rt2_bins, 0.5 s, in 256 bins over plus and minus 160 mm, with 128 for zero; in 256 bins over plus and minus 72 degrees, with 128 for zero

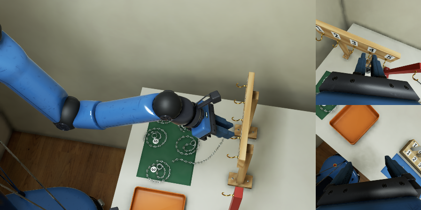R 464 5 99, 31 24 -92, 88 -44 18, 94. L 673 373 277, 70 30 -65, 41 -91 2, 19. Camera 758 -260 1422, -22 48 -85, 93 38 -3

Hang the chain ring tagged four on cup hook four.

0 128 128 128 128 128 128 0 137 130 112 129 128 128 210
